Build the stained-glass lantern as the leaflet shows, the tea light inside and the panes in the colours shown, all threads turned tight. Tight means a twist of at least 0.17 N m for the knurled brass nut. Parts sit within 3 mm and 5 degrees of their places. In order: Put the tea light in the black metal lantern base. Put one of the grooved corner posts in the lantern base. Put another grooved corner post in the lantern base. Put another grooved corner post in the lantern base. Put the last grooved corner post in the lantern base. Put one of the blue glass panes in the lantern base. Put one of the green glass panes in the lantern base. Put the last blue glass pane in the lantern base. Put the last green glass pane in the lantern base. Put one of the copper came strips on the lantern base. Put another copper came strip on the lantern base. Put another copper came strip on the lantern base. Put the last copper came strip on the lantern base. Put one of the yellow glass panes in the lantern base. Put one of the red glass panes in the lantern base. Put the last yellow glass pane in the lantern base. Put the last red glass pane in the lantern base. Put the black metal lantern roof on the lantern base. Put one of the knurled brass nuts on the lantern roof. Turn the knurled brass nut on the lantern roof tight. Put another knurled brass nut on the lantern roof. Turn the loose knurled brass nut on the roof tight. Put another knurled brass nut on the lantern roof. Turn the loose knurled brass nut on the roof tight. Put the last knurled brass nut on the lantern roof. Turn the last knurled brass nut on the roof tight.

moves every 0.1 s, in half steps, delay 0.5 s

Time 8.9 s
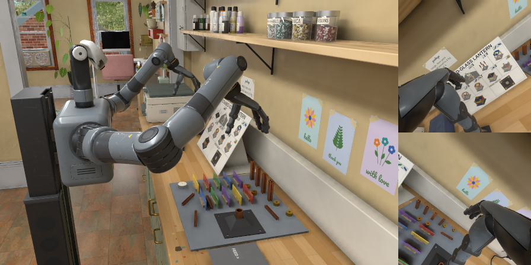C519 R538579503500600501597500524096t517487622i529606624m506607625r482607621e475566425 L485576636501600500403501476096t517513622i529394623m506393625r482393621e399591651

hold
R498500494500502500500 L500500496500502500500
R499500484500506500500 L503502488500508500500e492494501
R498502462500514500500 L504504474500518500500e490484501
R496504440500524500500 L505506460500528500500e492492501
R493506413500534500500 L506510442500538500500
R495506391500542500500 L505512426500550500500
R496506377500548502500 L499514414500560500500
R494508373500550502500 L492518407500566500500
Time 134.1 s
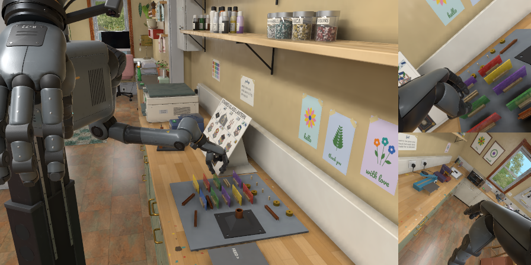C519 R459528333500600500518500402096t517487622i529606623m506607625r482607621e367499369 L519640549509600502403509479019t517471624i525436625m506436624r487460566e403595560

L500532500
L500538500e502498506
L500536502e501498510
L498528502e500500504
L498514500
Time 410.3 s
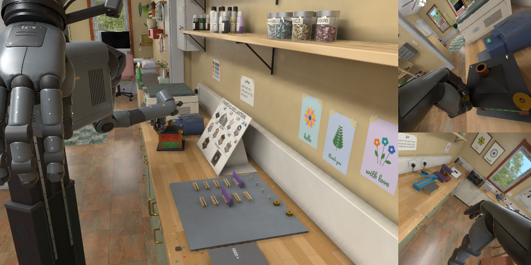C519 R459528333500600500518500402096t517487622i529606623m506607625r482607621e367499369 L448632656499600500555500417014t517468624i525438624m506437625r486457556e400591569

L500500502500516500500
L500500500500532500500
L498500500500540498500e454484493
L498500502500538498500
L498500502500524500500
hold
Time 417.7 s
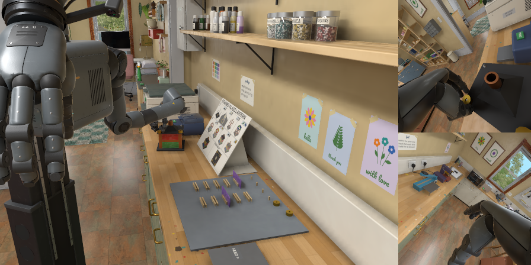C519 R459528333500600500518500402096t517487622i529606623m506607625r482607621e367498369 L447631656499600500584501446026t516475624i525432624m506432625r487460566e415593571

Lt500495500m500505500
Lt500499500i500504501m500506500
Li500504501m500501500
Lt500498499i500500499m500502499
Lt501486497i500504498m500506497r500500499
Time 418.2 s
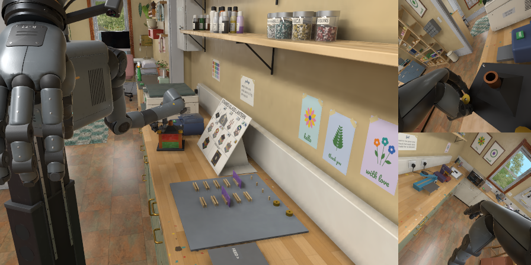C519 R459528333500600500518500402096t517487622i529606623m506607625r482607621e367498369 L447632656499600500584500446022t517472624i525434624m506434625r487460566e415593570

Lt502477493i499508497m500510496r500500497
Lm500510496
Li499509497r500500497
Lm500511495r500500497
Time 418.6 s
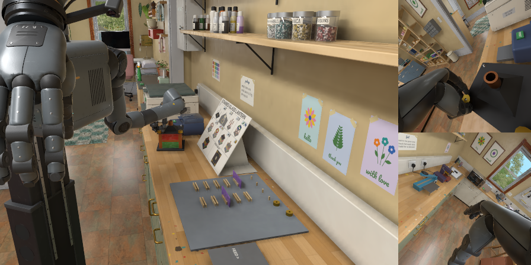C519 R459528333500600500518500402096t517487622i529606623m506607625r482607621e367498369 L447632656499600500584500446019t516473624i525437625m506437625r487460566e415593570

Lr500500497
Lr500500497
L500498500500502500500
L500498500500516500500m500510496r500499497
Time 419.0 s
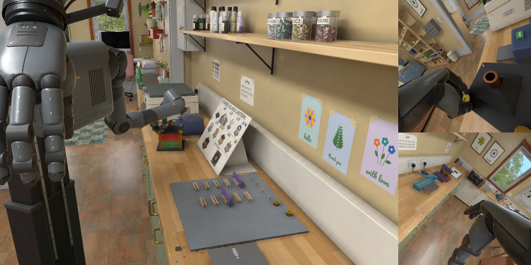C519 R459528333500600500518500402096t517487622i529606623m506607625r482607621e367498369 L448632656499600500584501446016t517469623i525437624m506437625r487460564e415593570

L500500500500532500500
L500498500500538500500t502477492i499510497m500512495
L500498500500538500500t502474490i499512496m500512495r500499499
L500500502500524498500t502472489i499514495m500513494e466496496
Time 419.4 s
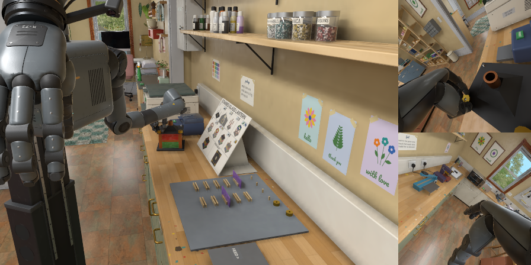C519 R459528333500600500518500402096t517487622i529606623m506607625r482607621e367498369 L448632656499600500584500446016t517470624i525437624m506437625r487460560e415593570

L502500502500510498500t501472489r500499499
Lm500511495r500499499
hold
L502498502500502500500
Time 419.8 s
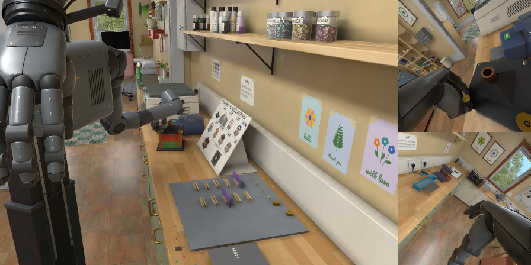C519 R459528333500600500518500402096t517487622i529606623m506607625r482607621e367499369 L447632656499600500570500429016t518469624i525436624m506439624r487459558e408593568

L502500502500516500500
L504500502502532500500
R498500500 L504498502502540500500
L506498502500540498500
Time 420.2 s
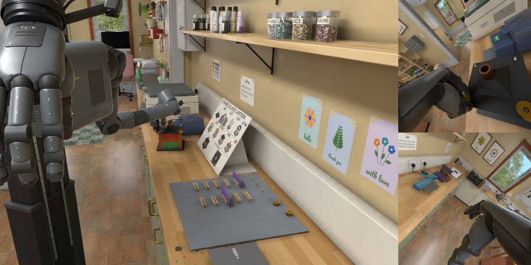C519 R459528333500600500518500402096t517487622i529606623m506607625r482607621e367499369 L447632656500600500565500424015t518469624i525436624m506439624r486457556e405593568

L506498504500526498500t499473489i499516495
hold
hold
L508498504500518500500
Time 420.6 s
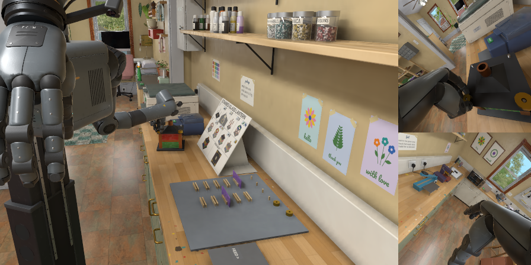C519 R458528333500600500518500402096t517487622i529606623m506607625r482607621e367499369 L447632656499600500547501412014t519468623i525436624m506440624r486457556e400592567

L508500504500534498500t497474489
L508498504500542498500
L508498503500540498500
L510498503500526498500
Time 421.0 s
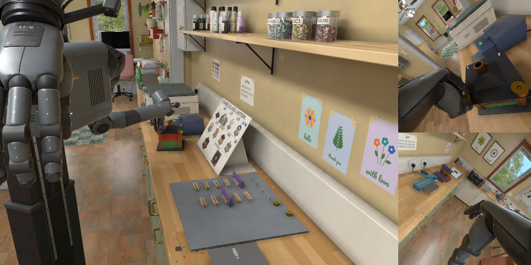C519 R458528333500600500518500402096t517487622i529606623m506607625r482607621e367499369 L447632656499600500540501409014t520468623i525436625m506440624r486457556e397591566

L510498503500512498500t495474489i499517494m500509496
hold
hold
L510500503500520498500e482488507
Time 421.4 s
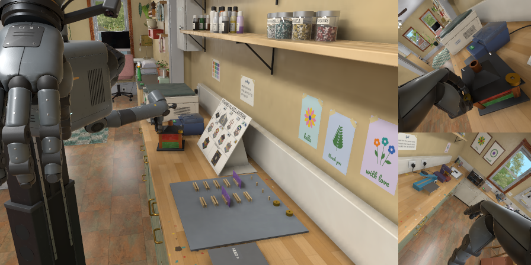C519 R458528333500600500518500402096t517487622i529606623m506607625r482607621e367499369 L446632656499600500516500401014t520468623i525435625m506441624r486457556e390589565

L510500503500536498500e468478506
L510500503500542498500e466476506
L512500503500540498500e468476506
L512498501500528498500
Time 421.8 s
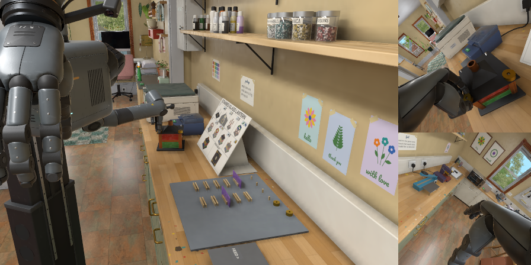C519 R458528333500600500518500402096t517487622i529606623m506607625r482607621e367499369 L446632656499600500512500401014t519468623i525435625m506441624r486457556e389588565

Lt503476491i499517494m500505497
L514498499
hold
L514498499500504498500t506476492
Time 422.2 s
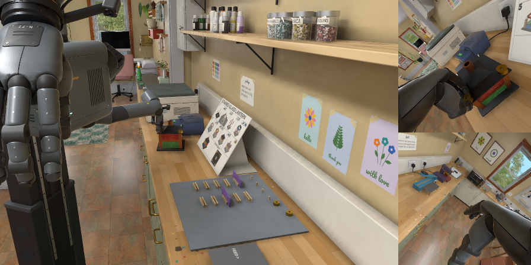C519 R458528333500600500518500402096t517487622i529606623m506607625r482607621e367499369 L446632656499600501487501401011t513467622i525436625m506443623r486457556e382584566

L514498499500518498500
L514498499500534498500t507476491i499518493
L514500499500542498500
L516498497498540498500
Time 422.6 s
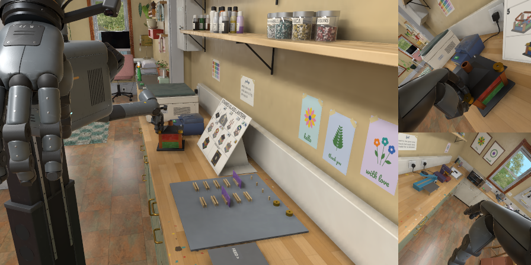C519 R458528333500600500518500402096t517487622i529606623m506607625r482607621e367498369 L446632656499600501482500402010t511466622i525436625m506444623r486457556e380583566

L516498497498528500500m500502499
hold
L516500497500504498500
hold
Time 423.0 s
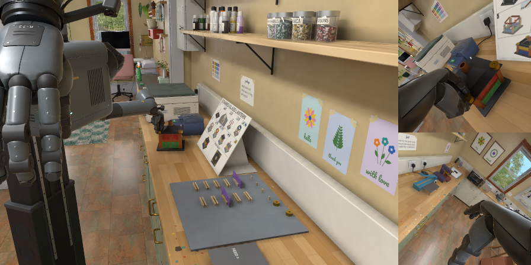C519 R458528333500600500518500402096t517487622i529606623m506607625r482607621e367498369 L446632656500600501465501406010t514467623i525435625m506445623r486457556e376579567

hold
L518500497500500498500t504481493i499516495m500500499
Lt501493498i500505499m500500499
L518498497500500498500t500501500i500499500m500499500
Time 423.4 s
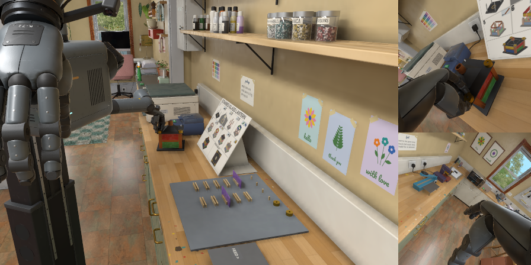C519 R458528333500600500518500402096t517487622i529606623m506607625r482607621e367498369 L445632656500600500455500411010t514467623i525434625m506446622r486457556e374576569

L516498497500500500500i500499500
L516496497500498500500t500501500i500498500m500497501
R506500500 L514494497t500501500i500498500
Lt500505500i500495500m500491501r500501502
